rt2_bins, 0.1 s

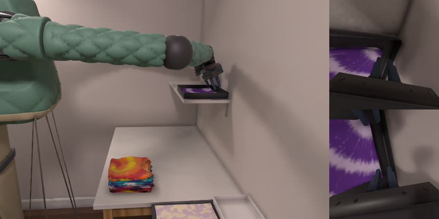R 985 208 1240, 45 16 -88, 89 -7 44, 19. L 996 341 1236, 41 -26 -88, 90 -8 44, 19. Base. Camera 442 -1033 1472, 19 94 -27, 98 -19 2

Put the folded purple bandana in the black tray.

0 124 128 141 128 128 128 211 125 128 141 128 128 128 212 128 128 128
